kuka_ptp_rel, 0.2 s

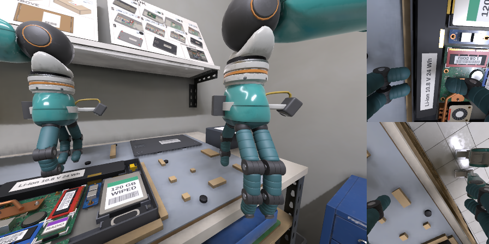R joints 116 59 -84 127 94 -79 -87, 381 -91 858, 0 1 -100, -100 1 0, 103, tips 0 -61 145, 12 59 147, -12 59 147. L joints 85 80 -55 123 -87 89 -89, 422 241 850, -4 -3 -100, -88 -47 5, 42, tips 0 30 130, 12 -29 132, -12 -30 132. Torso joints 391. Base. Head 0 8. Camera 189 0 976, 99 0 -14, 0 -100 0

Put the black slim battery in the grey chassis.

R: GRIP(102.9)
L: PTP_REL {A1 1.62, A2 0.77, A3 0.02, A4 0.79, A5 2.64, A6 4.46, A7 0.37}
L: GRIP(66.2)
L: SET_thumb({thumb_x 0.0, thumb_y 10.0, thumb_z 13.6})
L: SET_index({index_x 0.0, index_y -5.0, index_z 9.0})
L: SET_middle({middle_x 0.0, middle_y -5.0, middle_z 9.0})
